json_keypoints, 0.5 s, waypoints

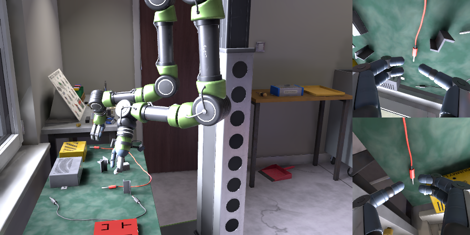R 354 -445 52, 15 -8 -99, 45 90 0, 26, tips 0 -22 129, 12 21 131, -12 21 131. L 338 20 75, 25 -21 -94, 11 98 -19, 26, tips 0 22 129, 12 -21 131, -12 -21 131. Base. Camera 498 1211 610, -31 -91 -26, -95 32 0
{"right": {"points": [335.8, -435.5, 170.7, 343.7, -465.4, 52.5, 364.0, -424.7, 52.3], "thumb": [0.0, -21.9, 129.4], "index": [11.5, 20.7, 130.6], "middle": [-11.5, 20.7, 130.6]}, "left": {"points": [307.7, 46.0, 188.7, 340.0, 42.8, 70.9, 335.0, -2.1, 79.8], "thumb": [0.0, 22.2, 129.4], "index": [11.5, -21.0, 131.0], "middle": [-11.5, -21.0, 131.0]}, "base": [0.0, 0.0, 0.000]}

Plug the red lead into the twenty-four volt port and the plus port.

{"right": {"points": [345.5, -439.3, 152.8, 344.7, -464.6, 33.2, 365.1, -423.7, 33.2], "thumb": [0.0, -22.3, 129.4], "index": [11.5, 21.4, 130.6], "middle": [-11.5, 21.4, 130.6]}, "left": {"points": [330.0, 20.0, 160.0, 344.8, 39.1, 40.2, 340.5, -6.6, 41.2], "thumb": [0.0, 22.4, 129.5], "index": [11.5, -21.2, 131.1], "middle": [-11.5, -21.2, 131.1]}, "base": [0.0, -0.1, 0.000]}
